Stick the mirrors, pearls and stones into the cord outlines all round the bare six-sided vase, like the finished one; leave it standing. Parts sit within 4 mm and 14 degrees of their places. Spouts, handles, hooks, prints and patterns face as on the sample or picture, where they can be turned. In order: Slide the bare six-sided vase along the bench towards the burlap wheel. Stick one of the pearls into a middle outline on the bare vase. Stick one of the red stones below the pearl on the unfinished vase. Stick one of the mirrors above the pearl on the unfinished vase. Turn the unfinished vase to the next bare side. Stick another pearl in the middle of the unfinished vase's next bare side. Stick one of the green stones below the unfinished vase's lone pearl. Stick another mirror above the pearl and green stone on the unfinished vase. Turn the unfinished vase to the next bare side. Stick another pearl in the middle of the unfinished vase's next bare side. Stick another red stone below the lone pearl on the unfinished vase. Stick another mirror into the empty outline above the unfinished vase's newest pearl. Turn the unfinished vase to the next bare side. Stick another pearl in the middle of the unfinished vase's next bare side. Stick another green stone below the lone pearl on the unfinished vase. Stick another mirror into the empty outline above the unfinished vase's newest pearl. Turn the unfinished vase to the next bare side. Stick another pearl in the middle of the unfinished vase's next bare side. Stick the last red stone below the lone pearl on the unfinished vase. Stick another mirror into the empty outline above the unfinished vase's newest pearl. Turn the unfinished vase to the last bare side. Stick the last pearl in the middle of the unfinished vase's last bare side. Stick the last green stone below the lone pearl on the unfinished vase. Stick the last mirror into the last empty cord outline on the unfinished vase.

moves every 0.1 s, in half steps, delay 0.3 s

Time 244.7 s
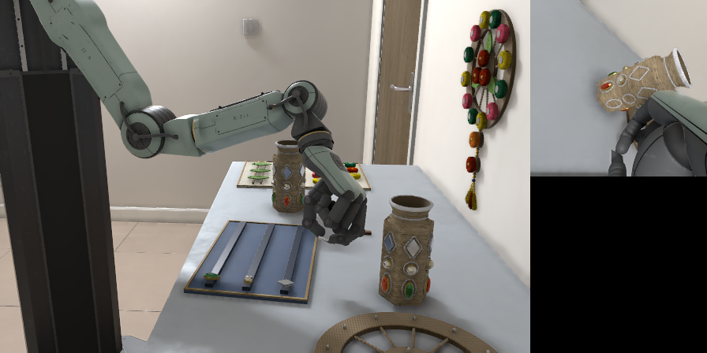C517 R531589450466590471577509437003t522540629i525570631m508554576r486552567e444550506

R535488509480478520500
R535490509480476520500
R535490509482476519500
R535488509482478519500
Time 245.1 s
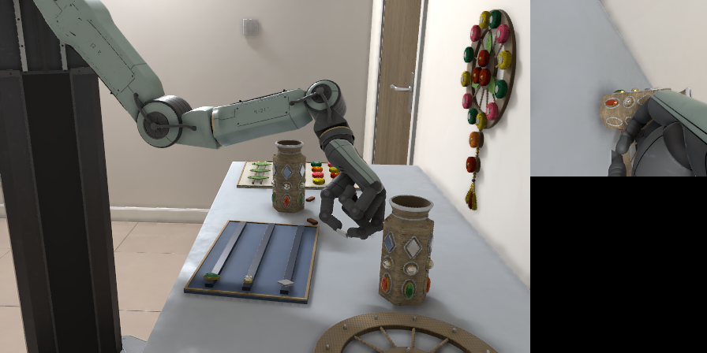C517 R539585451459578453585514450003t522540629i525570631m508554576r486552567e451545509

R535488509482478519500
R539488508482476519500
R544488507482476521500
R540490506482476521500
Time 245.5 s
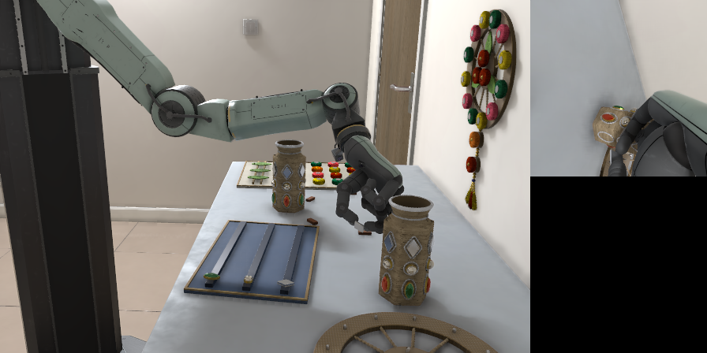C517 R548582453458562433591523464003t522540629i525570631m508554576r486552567e458539512

R536492505482476519500
R529494500482476519500
R525496497482476521500
R519502498482476521500
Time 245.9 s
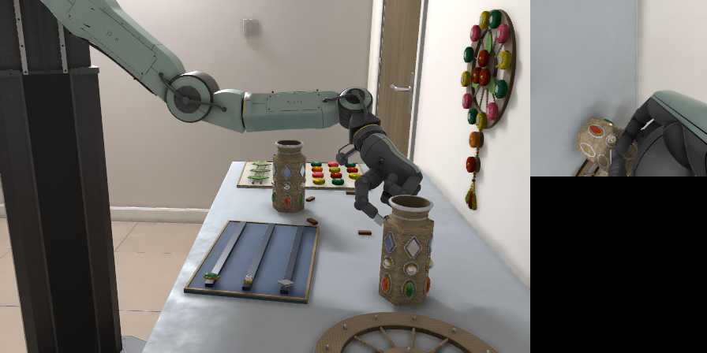C517 R556579453463544418591533477003t522540629i525570631m508554576r486552567e465532514

R517502495482476519500
R510506492482478519500
R506508489482478521500
R500512488484478519500
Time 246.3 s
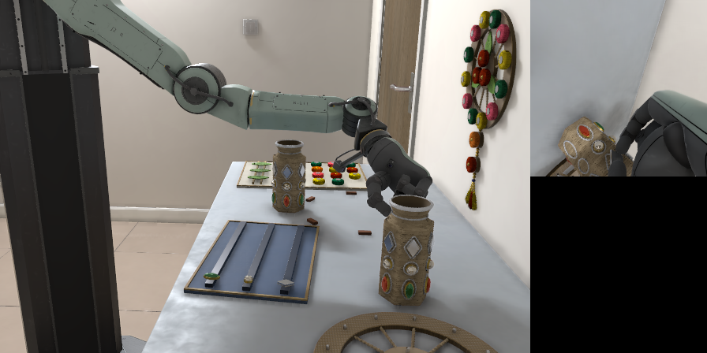C517 R561579452472529409589544486003t522540629i525570631m508554576r486552567e468529515

R497512485487482516500
R498508489492490509500
hold
hold
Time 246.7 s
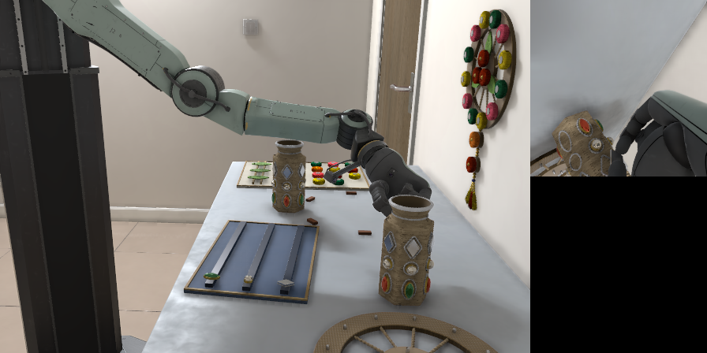C517 R562580449483514402583555494003t522540629i525570631m508554576r486552567e465532515

hold
R498500489
R498500479
R498500477
R500498480
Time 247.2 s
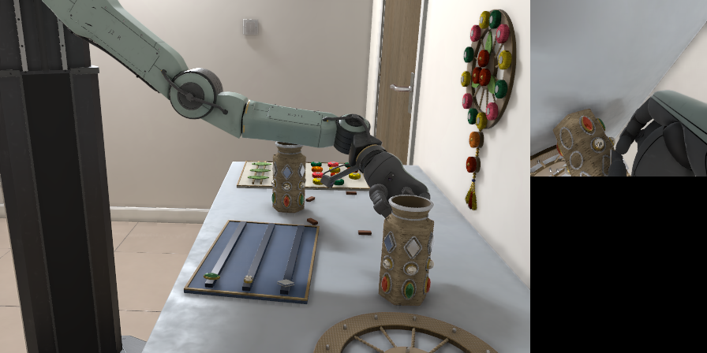C517 R562580448485513402583556494003t522540629i525570631m508554576r486552567e465532514

R501500486500498500500
R500500492
R499500496
R501500496
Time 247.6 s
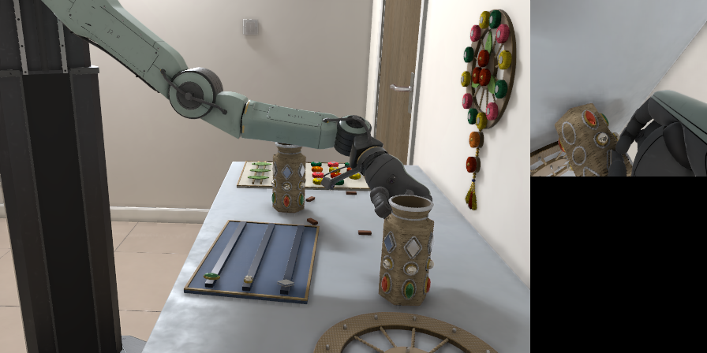C517 R562580443484513402583556494003t522540629i525570631m508554576r486552567e465531512

hold
R498500498t500505498i500495498
Rt500502499i500498499
R498498498t500499500i500501500
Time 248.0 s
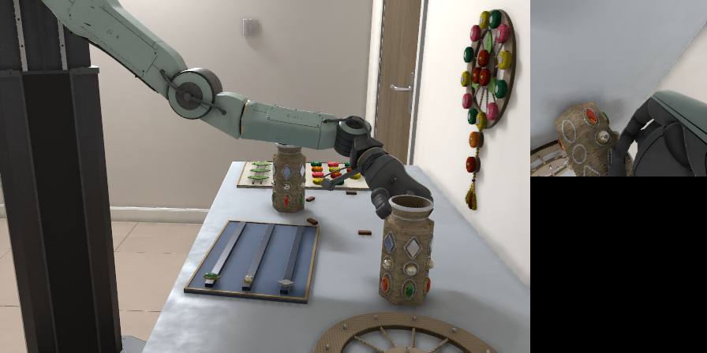C517 R562581443485513402583556495003t522540629i525570631m508554576r486552567e465531512

R500498498
Rt500498500i500501500
Ri500502500
Ri500501500
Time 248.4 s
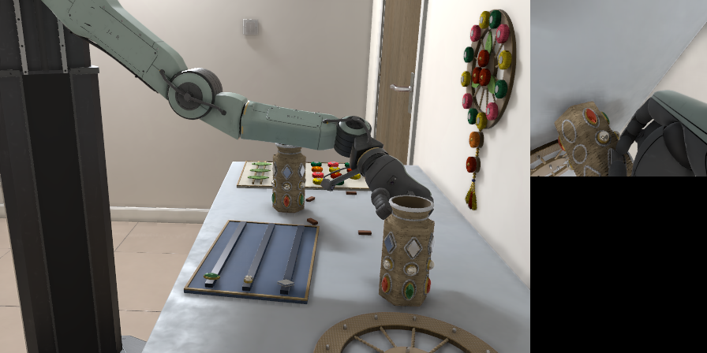C517 R562580442485513402583556495004t522540629i524570631m508554576r486552567e465532512

Rt500499500
Rt500499500
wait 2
R500498510502502498500t500498500i500502500
R500492520505504495500
R500482520513510488500t500500501i499503500m500499505r500498504
R502472513522514484500t500501500m500499507r500497507
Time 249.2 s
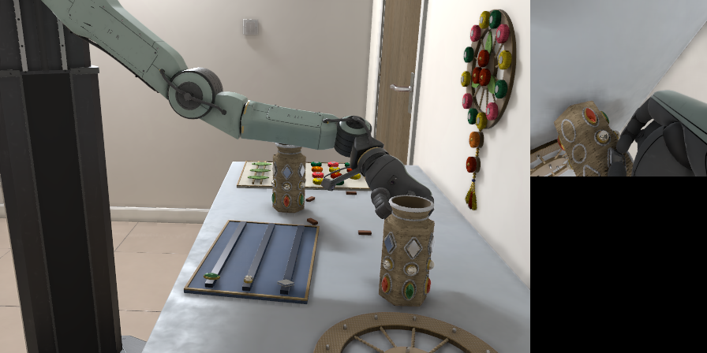C517 R562580443485513402583555495007t522537628i524572631m508554576r486552567e465531512

R502466509526518481500t500502500m500500507r500497508
R501466506526518481500m500500507r500499507
R501466506526518481500m500500507r500500505
R501466506526518481500i500499500r500500503
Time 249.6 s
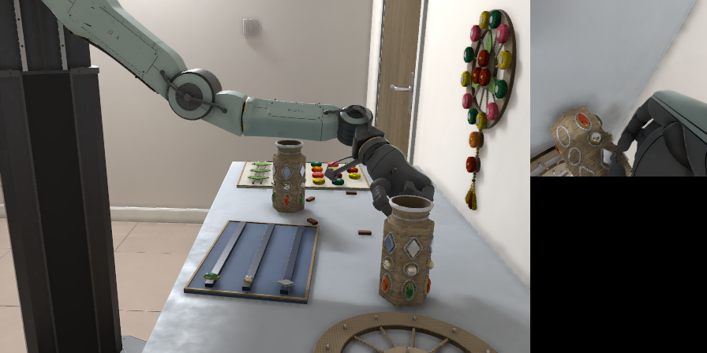C517 R562576447478529407588546493008t522537629i524575631m508553582r486549574e465532512

R501464506524518480500
R499466504526518481500
R500470500526518483500
R500472498526518483500
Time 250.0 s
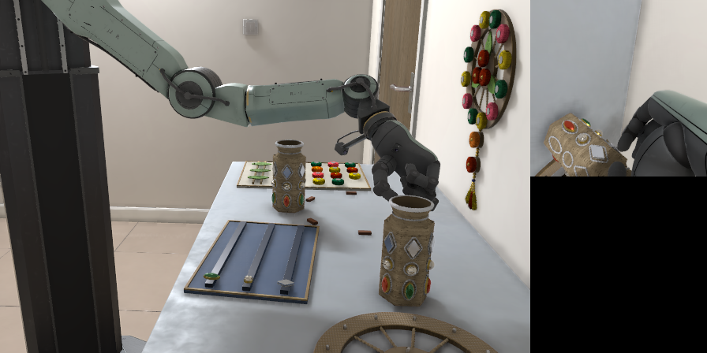C517 R562570448473548417593536490007t522538629i524575631m508553589r486549579e466531510

R499474496526518481500
R500476492524518480500
R498478487524518480500
R497480485526518481500
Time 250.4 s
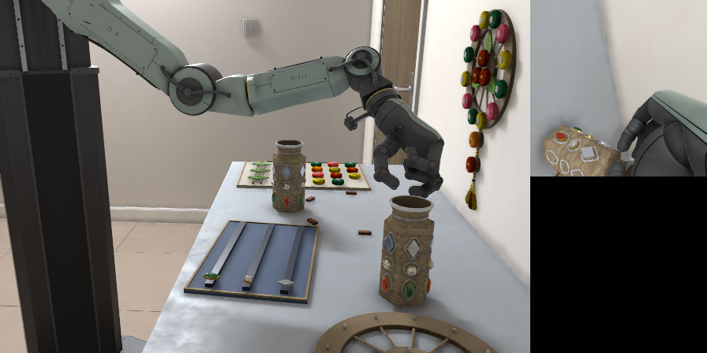C517 R562564449471567432595525483007t522538629i524574631m508553589r486548579e467529506

R497484483526516481500
R498486479526516481500
R498488477526518481500
R497490475526518481500
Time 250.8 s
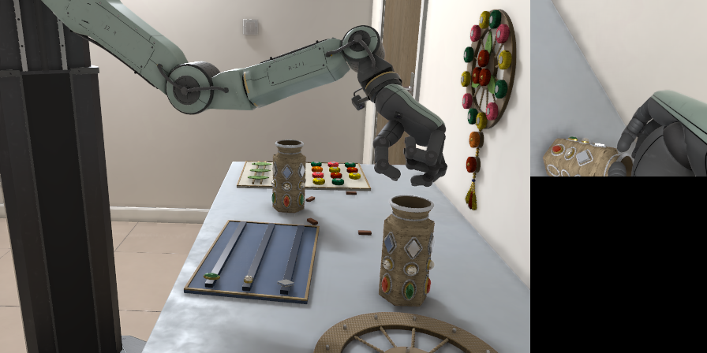C517 R562560448474583450596514474007t522538629i524574631m508553589r486548579e466527501

R496494471526518481500
R496496469526518481500
R497496465524516480500
R495498464524516480500
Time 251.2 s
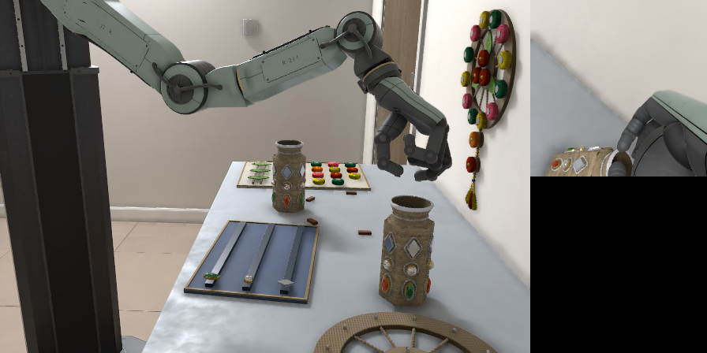C517 R561558443482594471593506464007t522538629i524574631m508553589r486548579e465526494

R494500466524516482500
R496500471522514484500
R497500483514510491500
R499500494505504497500
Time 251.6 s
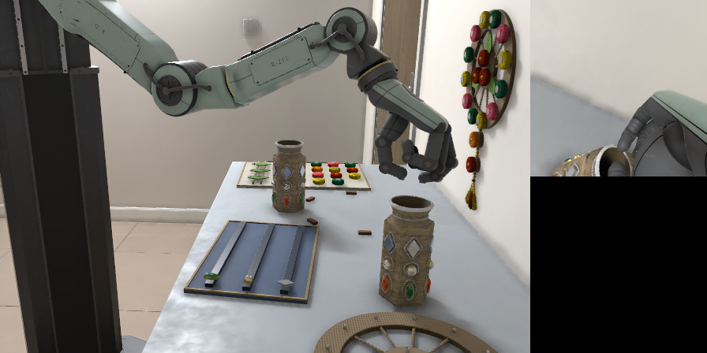C517 R561558437494599492588501453007t522538629i524574631m508553589r486548579e461526487

hold
hold
hold
hold
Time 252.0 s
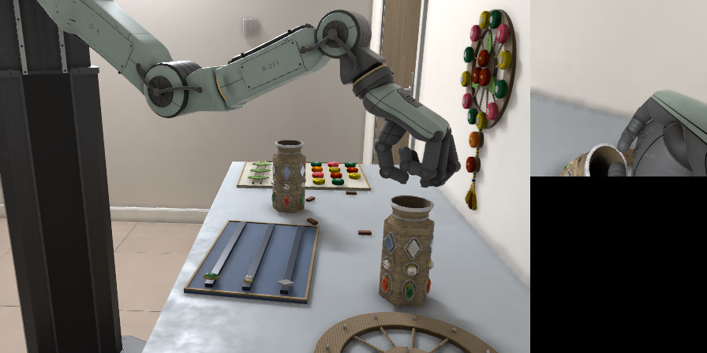C517 R561558434500600500585500448007t522538629i524574631m508553589r486548579e460526484

Rt500499501i500502502m499500501
Rt501492509i498512512m499498512r500499506
Rt500474519i498529519m498514538r499503531
Rt501463518i501541514m498549555r498526557
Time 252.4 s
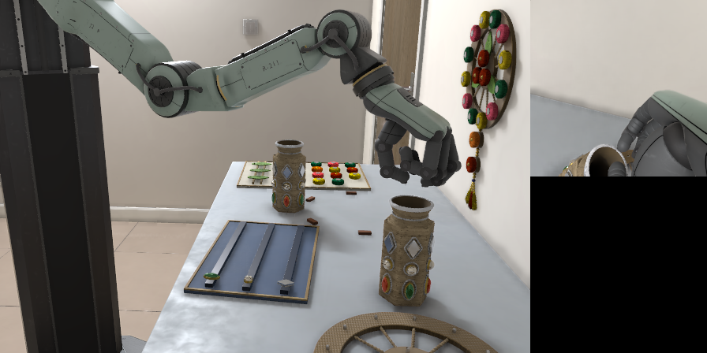C517 R561558434500600500585500448007t522538629i524575631m508553589r486548579e460526484

Rt499464509i503535504m498564544r498566556
Rt498475500i505515500m499549518r499566531
Rt497487498i504506499m500525501r500542507
Rm500514500r500518498
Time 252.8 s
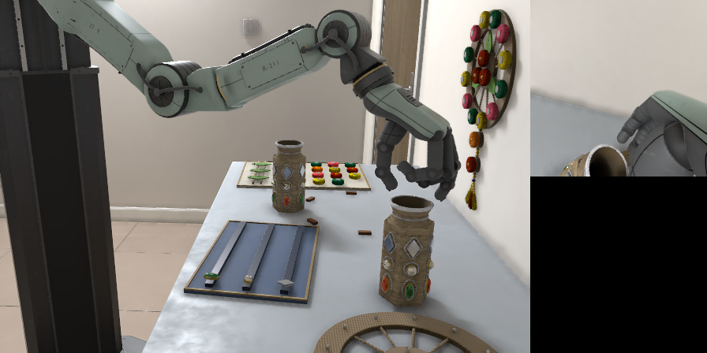C517 R561558434500600500585500448073t523506649i523613651m506582642r485562629e460526484

Rr500511499
hold
R500502500t500501501i500498501m500498500r500498500
R500512500t500505501i500495500m500493499r500492500
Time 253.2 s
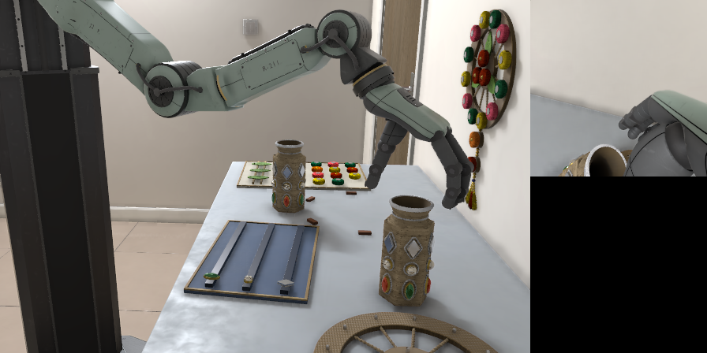C517 R561558434500600500585500448115t520487648i527625649m505625650r484623646e460526484

R498524500t500508501i500492501m500490500r500489500
R498534500t500509501i500491500m500490500r500490500
R500538500t500510500i500491500m500495500r500496500
R500538500t500504500i500496500m500495500r500496500
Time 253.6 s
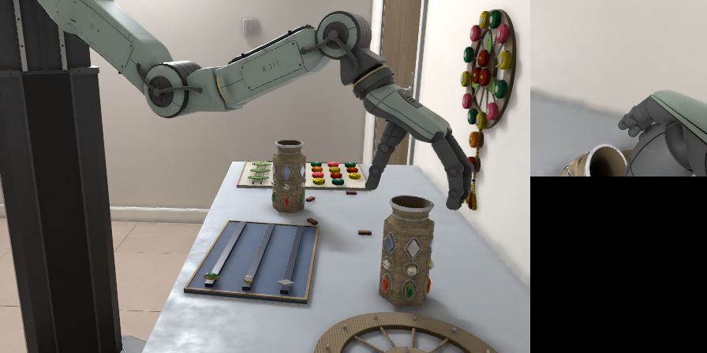C517 R561560434500600500585500448110t520491648i527620650m505620650r484619646e460527485

R500538500t500504500i500497500m500495500
R500534500i500499500m500499500
R500528500t500507500i500496500m500499500
R500516500t500502500i500499500m500499500
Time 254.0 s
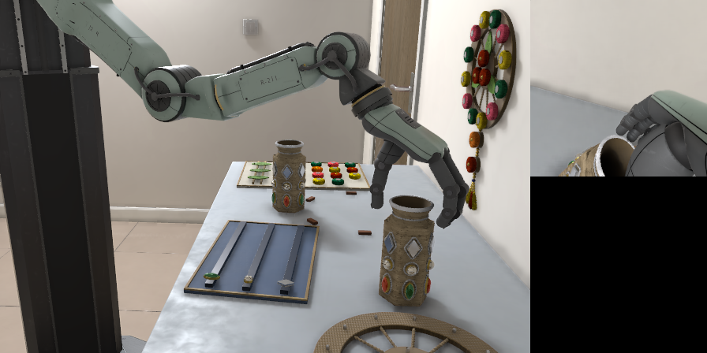C517 R561569434500600500585500448091t520501649i527611650m505611650r484611646e459529485

Rt500503500i500498500m500497500
Rt500498500i500501500m500499500
Rt500501500i500499500m500499500
Rt500504500i500496500m500496500r499496500
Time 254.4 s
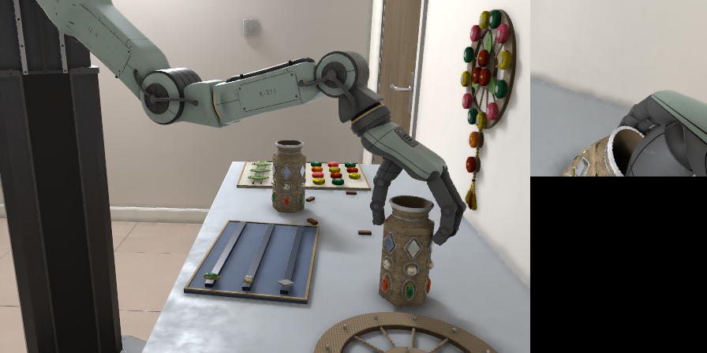C517 R561573434500600500585500448084t520505649i527608650m505608650r484610646e458530486

Rt500508500i500492500m500492500r499492500
Rt500510500i500490500m500490500r500490500
Rt500501500i501500500m500499500
Rt500504500i500501500m500501500
Rt500509500i500497500m500500499
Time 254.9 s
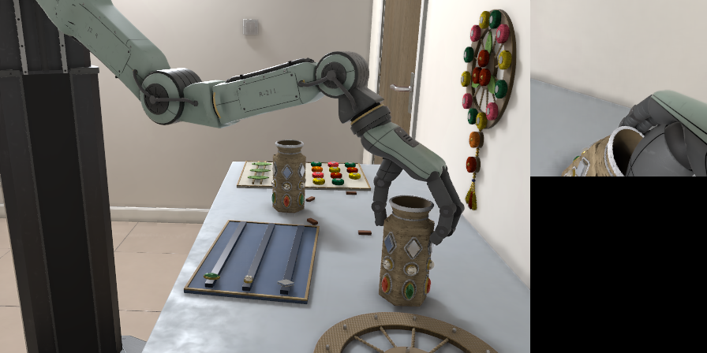C517 R561573434500600500585500448071t520511649i527600650m505601650r484602646e458530486

Rt500512500i500494500m500498500
R500500500i500495500m500498500
Rt500512499i500492500m500495500r500496500
R500500500500502500500m500494499
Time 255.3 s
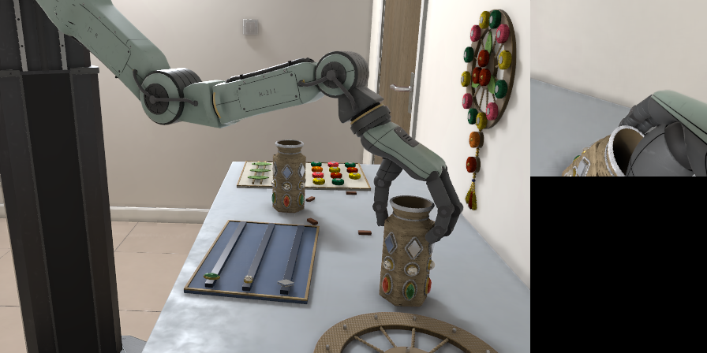C517 R561573434500600500585500448069t520513649i527601650m505602650r484599646e458530486

R499498504500514500500i499491499
R498496508500528500500
R500496508500546500500t501511499
R501496504498560500500
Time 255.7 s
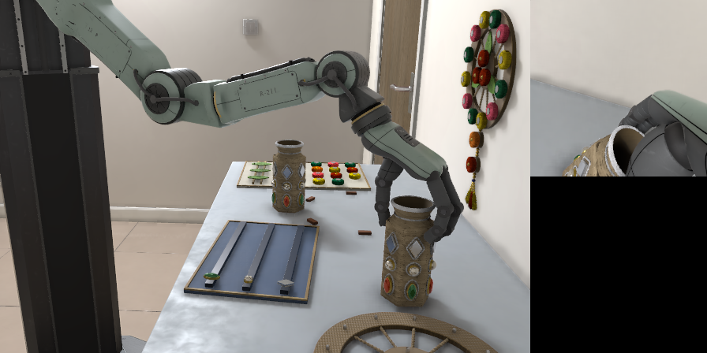C517 R561573434500600500583501444068t519514649i527601650m505601650r484596646e458530486

R502496502498566500500
R502496500498566500500
R502494498498562500500
R502496498498556500500
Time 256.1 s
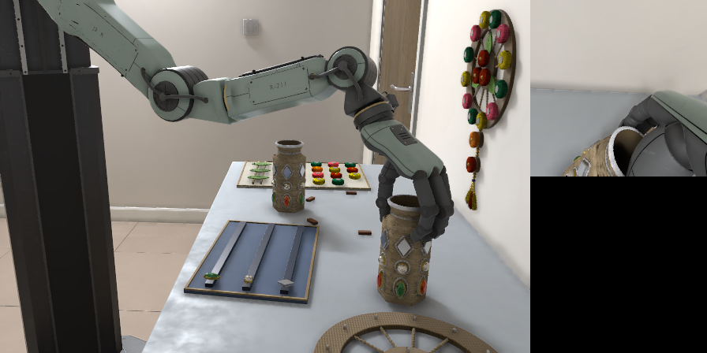C517 R561573435499600501553501415068t519513649i527600650m505600650r484596646e463528491

R502496498498552500500
R501496504498544500500
R501498506498534500500t503513499i500494500
R501500506498522500500
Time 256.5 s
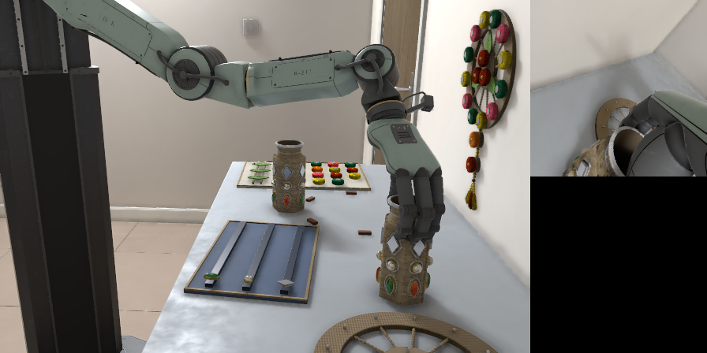C517 R561573435500600501508501400068t519513649i527600650m505600650r484596646e472515493

R499500504t503511499m500496500
Rt501505500i500497500m500498500
R500502500t498499500i500499500m500499500
Ri500499500m500500499r500501500
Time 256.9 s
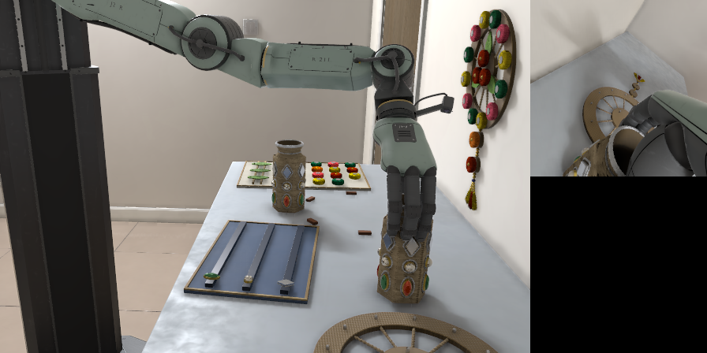C517 R561573436500600500495500400068t520514649i527600650m505601650r484595646e477505494

Rt499499500i500500499m500501500
Rt500499500i500501500m500501500r500502500
Rt500498500i500502500m500502500r500503500
Rt500494500i500505500m500505500r500507500
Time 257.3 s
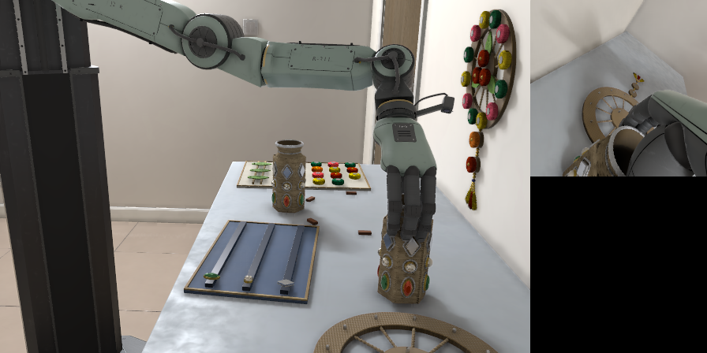C517 R561573436500600500495500400071t519512649i527602650m505602649r484596646e477505494

Rt500492500i500508500m500508500r500512500
Rt501494500i500505500m500505500
Rm500501500
Ri500499500
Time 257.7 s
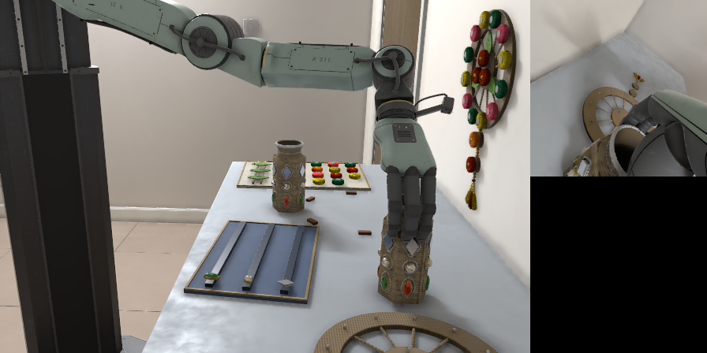C517 R561573436500600500495500400082t519507649i527608650m505608650r484604646e477505494

Rt500499500i500500501
R500488500t500495500i500504500m500504500r500504500
R500472500t500493500i500506500m500507500r500507500
R498452500
R498436500
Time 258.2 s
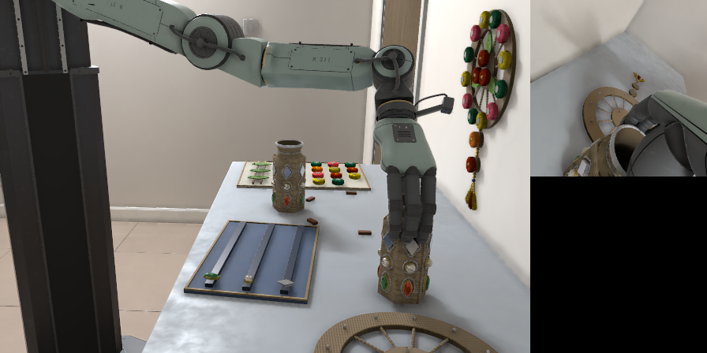C517 R561573436500600500495500400087t519503649i527610650m505609650r484609646e477505494

R500438500i500501500
R500454500
R500474500
hold
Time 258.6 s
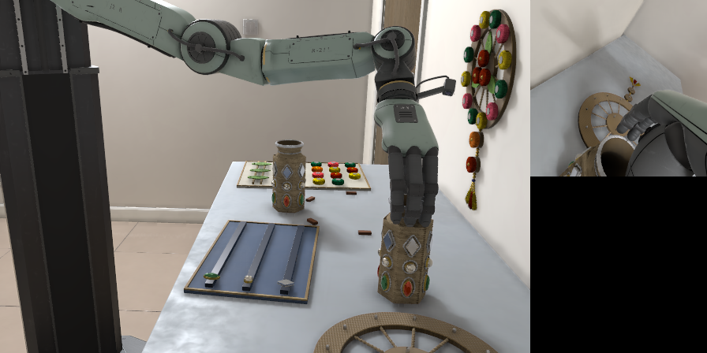C517 R561562436501600500495500400100t519497649i527615650m505616650r484616646e476507494

hold
hold
Rt500499500i499501500m500497500
Rt500497500i497504500m500475495r500489500
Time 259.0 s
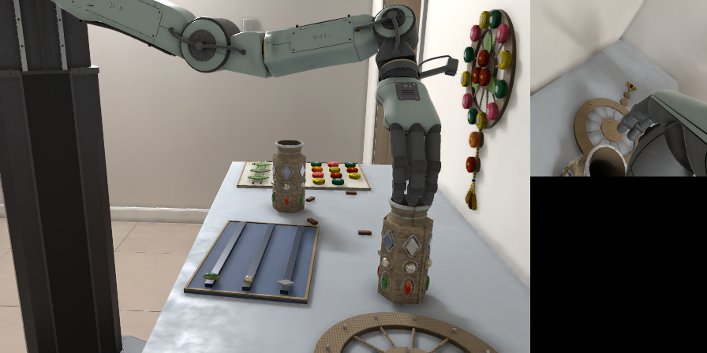C517 R561557436500600500495500400100t519497649i527616650m505616650r484616646e477506494

Rt500494499i495507499m501452477r500453485
Rt500492499i494507499m503446451r502436456
Rm503466449r503452439
Rr502482454
Rr501498479
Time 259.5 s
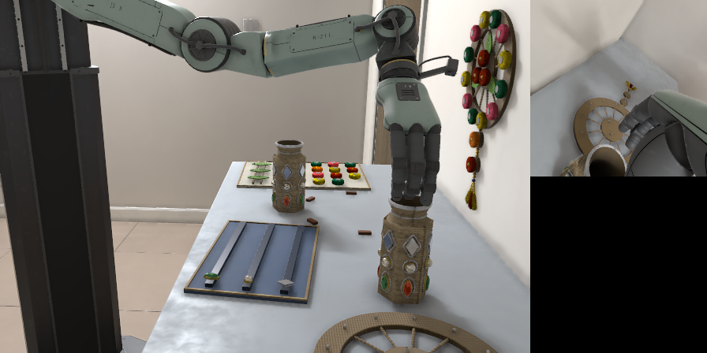C517 R561557436500600500495500400088t519492648i523622649m505575634r484580638e477506494

Rm500499497r500500494
hold
Rm500500499r500500499
R496500501502498500500t500506501i499498501
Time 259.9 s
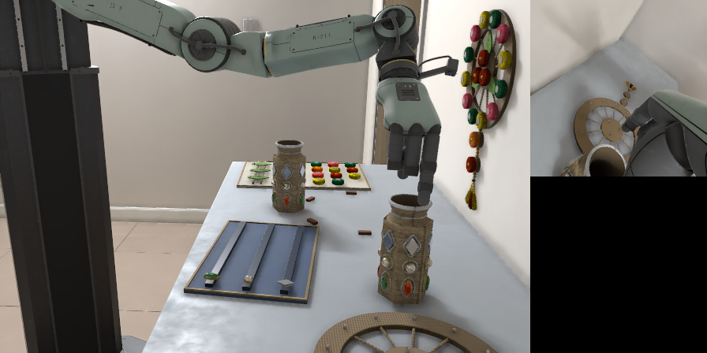C517 R561557436500600500495500400082t519487648i520623649m508553591r486548581e477506494

R486500499502492500500t500509501i499494501
R474502497500486500500t500511501i500491501
R466504497500480500500t500511500i500490500
R462504498500476498500t500511500i500490500
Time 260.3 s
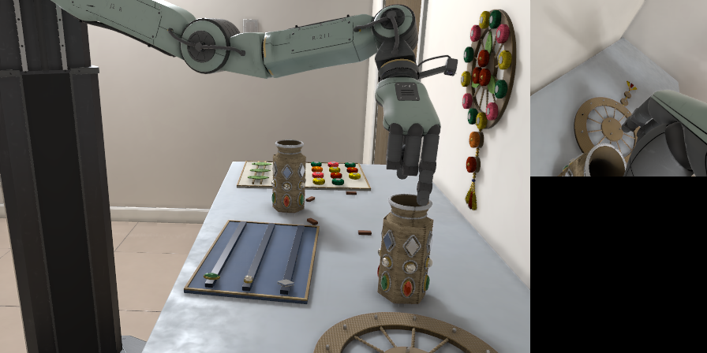C517 R560557436500600500498500400074t519493649i519620650m508553590r486548580e475509494

R457504500500474498500t500510500i500490500
R453508499502470500500t500509496i500490496
R447512498502466500500t500510489i500490490
R446516495502464498500t501510484i501491485
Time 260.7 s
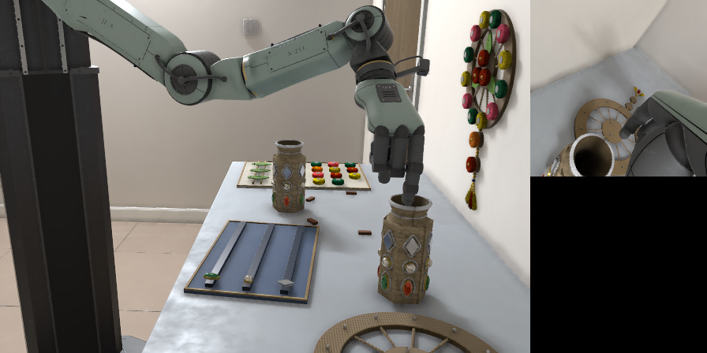C517 R552558436501600500515500401053t519507649i520606650m508553590r486548580e465526494

R446520495502464498500i502492485
R447522498500464498500t502506491i502492491
R449526498500464498500t502508495i502491496
R449530498502464500500t501510497i501490499
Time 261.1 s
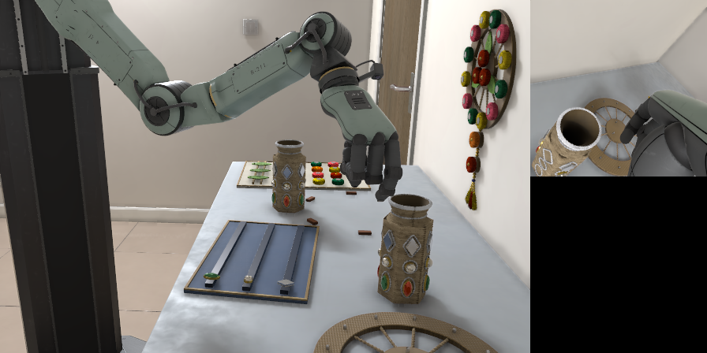C517 R540561435502600502541501409033t521520634i521591634m508553590r486548580e452540493

R450532496502466500500t500509499i501490500
R452536497502466498500i501495500
R454538497502464498500t500504500i500495500
R454538497502464498500t500506500i500497500
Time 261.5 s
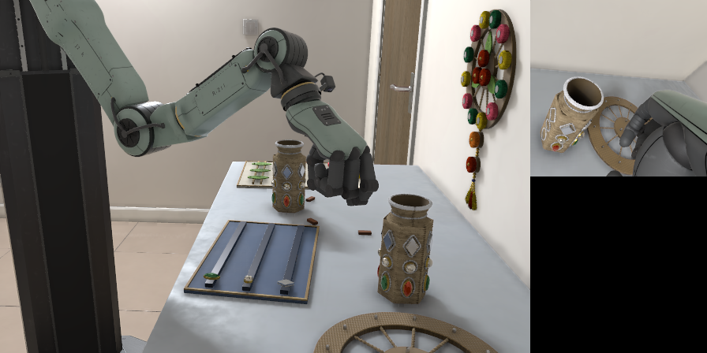C517 R529567435502600502565501424017t522530629i523579631m508553590r486548580e439549493

R454540497502466498500t500498499i500497499m500500499r500500499
R456540497502466498500t500497500i500499500m500499500
R456540497502464498500t500501500m500500501
R456540497500464498500m500500501
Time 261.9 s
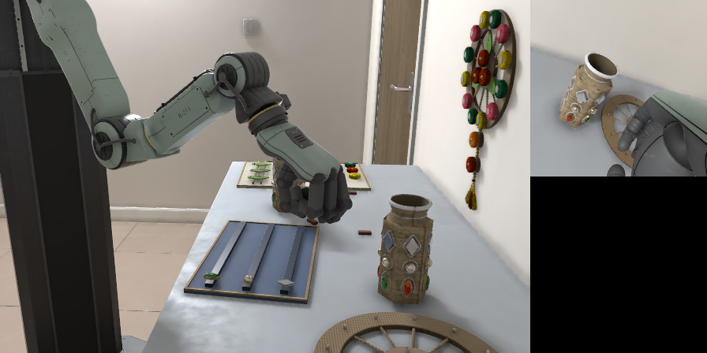C517 R519576434502600504583500444009t522535629i524575631m508553589r486548580e428555492

R455540499500464500500t500505500r500500501
R455540499502464500500t501502499i501497499m500500499r500500499
R454540497502464498500t500500499i500500499r500500501
R454540495502464498500i500499499r500501500
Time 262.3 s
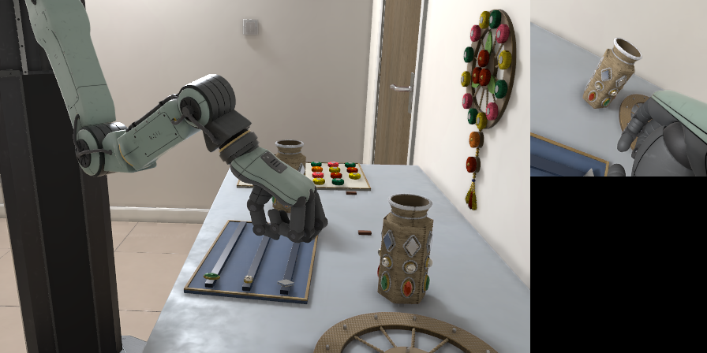C517 R509585434502600505595500469008t522536629i524575631m508552590r486548579e420558492

R456540497502466500500t500501500i500501500r500500501
R462534498502470500500i500501501m500500501
R470526498502476498500
R484514499500486500500
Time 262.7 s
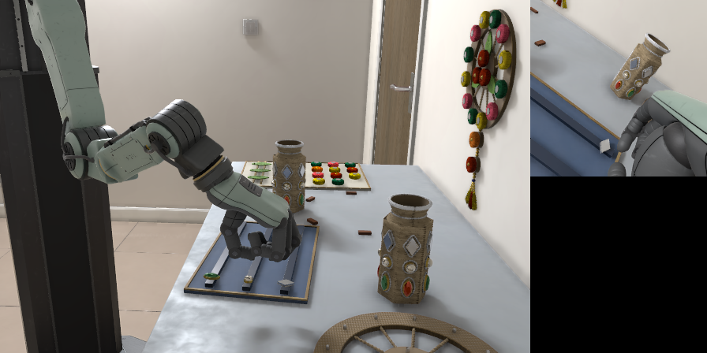C517 R499594433501600506600499496007t522537628i524574630m508552589r486549580e415559490

hold
hold
hold
hold
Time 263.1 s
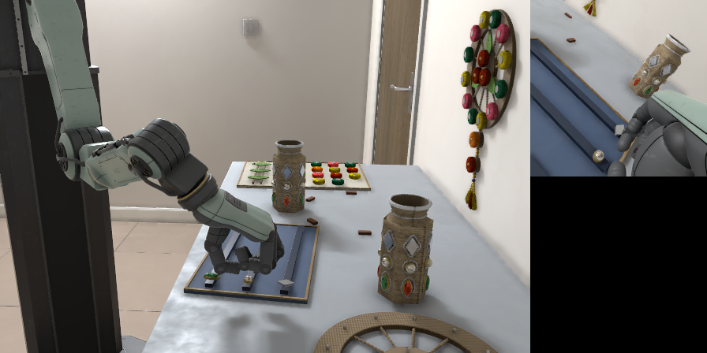C517 R495597433501600507600498508006t522538628i524575631m508552590r486548580e413559489

R502504513
R503510525
R503520525
R504522519
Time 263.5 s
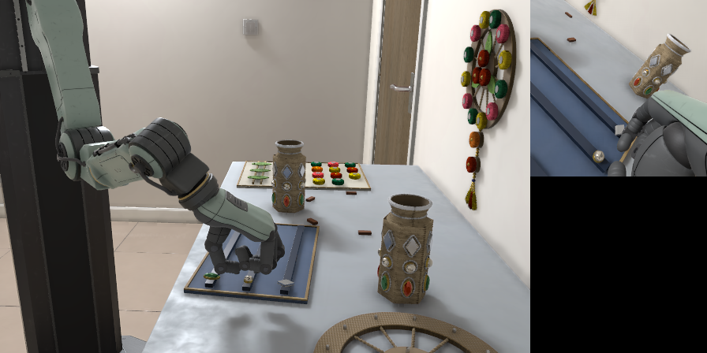C517 R495598435501600507600499507006t522538628i524575631m508552590r486548580e413559489

R502522511
R502518502
R500508500
hold
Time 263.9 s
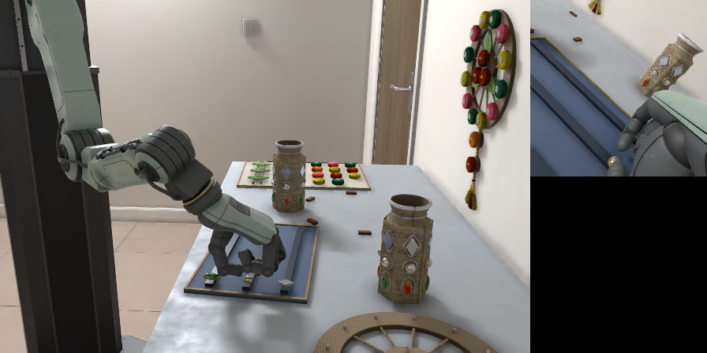C517 R496602439501600507600499507006t522538628i524575631m508552590r486548580e412561493

R500500500i500498500
Rt500504500i501495500
hold
Ri501495500
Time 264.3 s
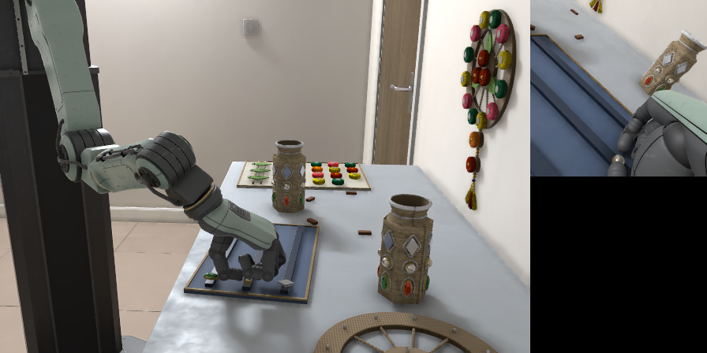C517 R496603439501600507600499507006t522538628i524574631m508552590r486548580e412561493

Rt500498500i500495500
Rt500499499i500499499
Rt500502499i500498498m500500498r500500498
Rt500505498i500496497m500499496r500500496
